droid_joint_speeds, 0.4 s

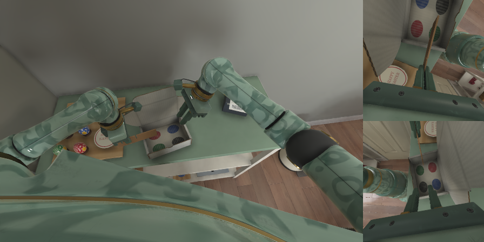R joints 51 2 -63 74 104 -103 -34, 381 93 166, -30 40 -87, 81 59 -1, 24. L joints -2 48 -22 128 87 -119 29, 267 271 120, -3 -8 -100, -81 -59 7, 2. Torso joints 484. Base. Head 15 60. Camera 91 17 665, 48 13 -87, 26 -97 0

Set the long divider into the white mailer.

[0.00, 0.00, 0.00, 0.00, -0.01, 0.00, 0.00, 0.78, 0.51, -0.55, -0.50, -0.24, -0.23, -0.37, 0.41, 0.97, 0.002, 0.000, 0.000, 0.000, 0.00, 0.00]
